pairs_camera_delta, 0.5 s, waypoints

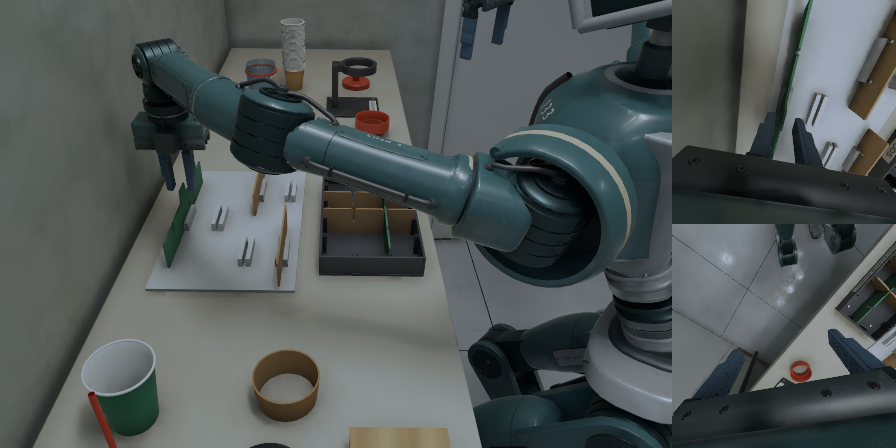R 275 -337 1030, -1 81 58, -66 43 -62, 110. L -265 -71 939, 0 82 58, 100 1 0, 24. Base. Camera 573, 1 -81 -58

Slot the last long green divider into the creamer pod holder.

R: position x=+0 y=+0 z=+0 | L: position x=-2 y=+22 z=+17 rotation rx=+0.2 ry=-0.3 rz=+0.4 | base forward=+0 left=+0 turn_left=+0.0
